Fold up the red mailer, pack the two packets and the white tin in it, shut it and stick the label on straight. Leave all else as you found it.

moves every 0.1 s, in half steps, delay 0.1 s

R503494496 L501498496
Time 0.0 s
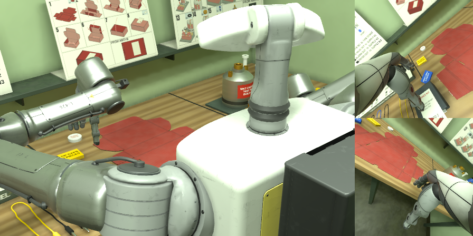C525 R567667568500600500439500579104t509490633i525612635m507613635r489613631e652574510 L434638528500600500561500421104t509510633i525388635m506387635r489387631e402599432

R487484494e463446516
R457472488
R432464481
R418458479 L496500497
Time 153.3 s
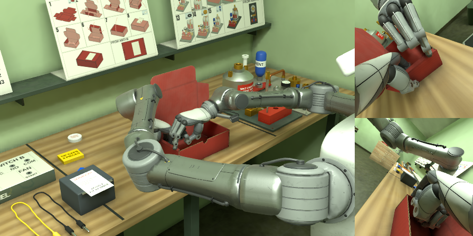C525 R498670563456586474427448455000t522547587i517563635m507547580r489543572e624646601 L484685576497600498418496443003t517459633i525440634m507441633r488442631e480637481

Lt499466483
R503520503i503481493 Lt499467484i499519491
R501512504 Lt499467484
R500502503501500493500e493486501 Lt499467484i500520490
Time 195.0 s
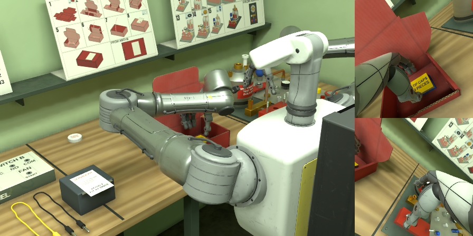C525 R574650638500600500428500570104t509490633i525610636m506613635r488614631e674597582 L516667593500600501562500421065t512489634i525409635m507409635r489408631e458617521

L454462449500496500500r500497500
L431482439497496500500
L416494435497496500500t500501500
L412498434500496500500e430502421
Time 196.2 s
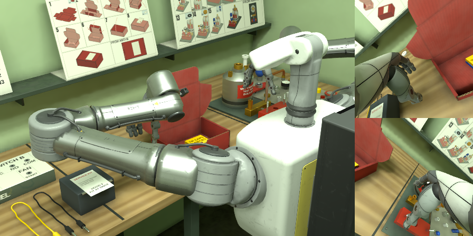C525 R574650638500600500428500570104t509490633i525610636m506613635r488614631e674597582 L470658557500600501568501427071t512493634i525406635m507406635r489405631e425613474

L419504519500494500500
L423506542
L424506556499494502500e503506518
L425508565500494503500e507508532
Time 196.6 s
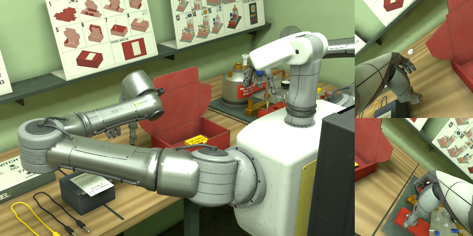C525 R574650638500600500428500570104t509490633i525610636m506613635r488614631e674597582 L453659561501600500571499429071t512493634i525406635m507406635r489405631e423615466

L424508569502494501500e507514535
L424508569503494500500e511514540
L424506569503494503500e512514544
L425508571503496503500e518514554
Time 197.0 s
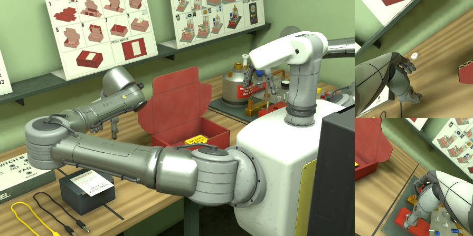C525 R574650638500600500428500570104t509490633i525610636m506613635r488614631e674597582 L436661576501600499574498433071t512493634i525406635m507406635r489405631e425616473

L427512572503496503500e521516556
L427514572503496503500e525516560
L430520574503496503500e533518572
L435532578e541524579
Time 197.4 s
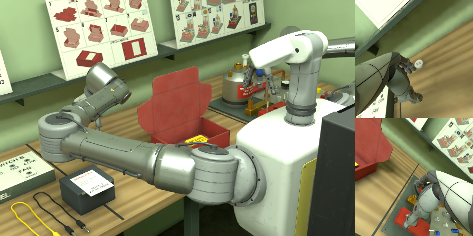C525 R574650638500600500428500570104t509490633i525610636m506613635r488614631e674596582 L420663591501600499576499435071t512493634i525406635m507406635r489405631e429618485

L440542575
L446548567
L464538546
L486518520
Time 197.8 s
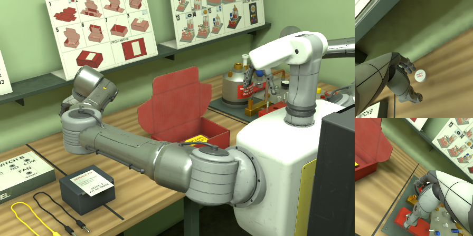C525 R574650638500600500428500570104t509490633i525610636m506613635r488614631e674597582 L406672608501600499576498435071t512493634i525406635m507406635r489405631e439624502

hold
hold
hold
hold
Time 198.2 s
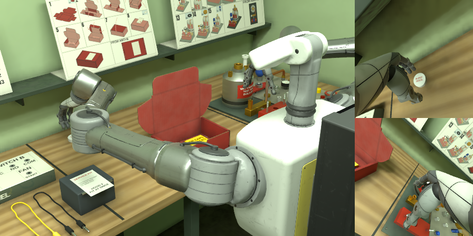C525 R574650637500600500428500570104t509490633i525610636m506613635r488614631e674597582 L404674610500600500576500436071t512493634i525406635m507406635r489405631e442625505

L501500498
L503500500
hold
hold
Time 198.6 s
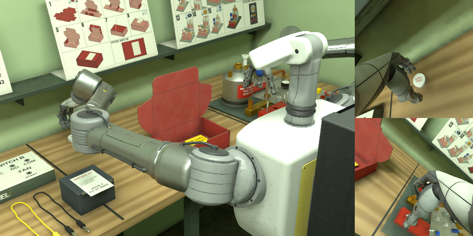C525 R574650638500600500428500570104t509490633i525610636m506613635r488614631e674597582 L404675611500600500576500436071t512493634i525406635m507406635r489405631e442626506

hold
L484522510
L469544521
L479550516
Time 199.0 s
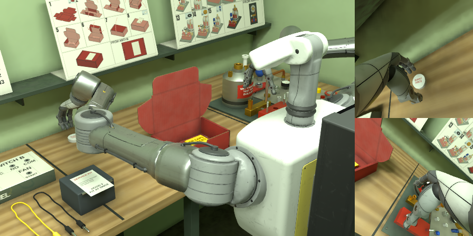C525 R574650637500600500428500570104t509490633i525610636m506613635r488614631e674597582 L402678613500600500576500436071t512493634i525406635m507406635r489405631e444627508

L495540503
L501522496
hold
L499500494
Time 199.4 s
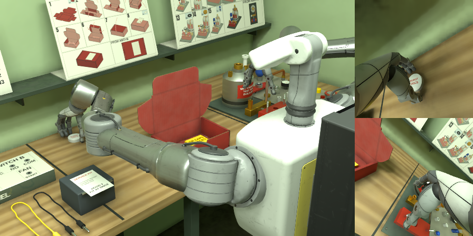C525 R574650638500600500428500570104t509490633i525610636m506613635r488614631e674597582 L400685614500600500576500436071t512493634i525406635m507406635r489405631e449632512

Lt500498500i500502500m500502500r500502500
Lt501494500i500506500m500505500r500505500
Lt501491500i500509500m500508500r500508500
Lt502490500i500510500m500511500r500510500
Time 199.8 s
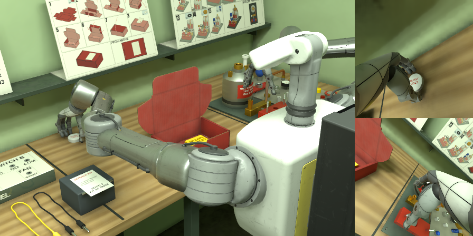C525 R574650638500600500428500570104t509490633i525610636m506613635r488614631e674597582 L400685614500600500576500436064t512489634i525410635m507408635r489408631e449632512

Lt502490500i500510500m500511500r500510500
Lt502490500i500510500m500511500r500511500
Lt501495500i500505500m499500500r500505500
Lt500497500i499501500m499501500r500504500
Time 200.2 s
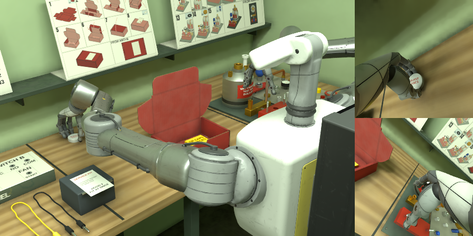C525 R574650638500600500428500570104t509490633i525610636m506613635r488614631e674597582 L400685614500600500577500436046t513481634i526421636m507419636r489422631e448632512

Lt501488498i499505499m500503499
Lt501481496i499510498m500506498
Lt501479495i499511497m500507498
Lt501478495i499514497m500510498r500501500
Lt501479496r500503500
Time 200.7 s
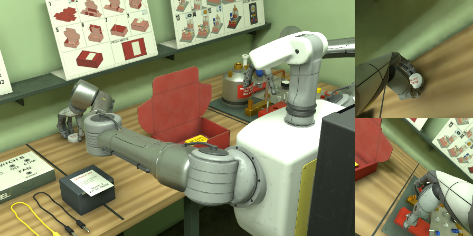C525 R574650638500600500428500570104t509490633i525610636m506613635r488614631e674597582 L400685614500600500577500436044t514479634i525420635m506418635r489424631e448632512

Lt501479496
Lt501479495
Lt501479495m500509498
Lt501479495
Lt501479495
Lt501479496
Lt501479496
Lt501479496
Lt501479495
